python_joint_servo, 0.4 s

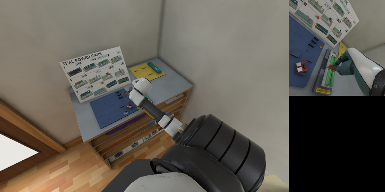R joints 4 27 102 -2 -67 26, 477 -444 928, 8 -24 -97, 92 -35 16, 0, tips 14 43 124, 17 52 126, 6 46 63, -10 42 56, -22 41 51. Torso joints 422. Base. Head -46 48. Camera 48 -61 1523, 46 -48 -75, -71 -70 0
arm.servo_j([0.075, 0.474, 1.781, -0.035, -1.171, 0.447])
arm.gripper.move(0.000)
arm.move_thumb(0.014, 0.043, 0.124)
arm.move_index(0.017, 0.052, 0.126)
arm.move_middle(0.006, 0.046, 0.063)
arm.move_ring(-0.010, 0.042, 0.056)
arm.move_little(-0.022, 0.041, 0.051)
torso.move(0.422)
base.move(0.000, 0.000, 0.000)
head.move(-0.795, 0.837)

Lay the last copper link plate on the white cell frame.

arm.servo_j([-0.173, 0.667, 1.920, 0.024, -1.111, 0.659])
arm.move_thumb(0.021, 0.072, 0.110)
arm.move_index(0.022, 0.021, 0.110)
arm.move_middle(0.006, 0.045, 0.063)
arm.move_ring(-0.010, 0.043, 0.056)
arm.move_little(-0.021, 0.041, 0.051)
base.move(0.000, 0.000, -0.001)
